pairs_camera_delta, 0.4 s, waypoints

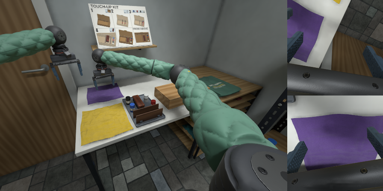R -274 -69 831, -1 84 55, -82 31 -48, 110. L -431 -117 678, -1 84 54, -82 30 -49, 110. Base. Head -35 32. Camera 518, 1 -84 -54

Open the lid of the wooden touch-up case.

R: position x=+146 y=-6 z=-22 rotation rx=+3.6 ry=+0.1 rz=+3.6 | L: position x=+1 y=+0 z=-1 rotation rx=+0.0 ry=+0.0 rz=+0.0 | base forward=+0 left=+0 turn_left=+0.1 | head pan=+0.1 tilt=+0.0
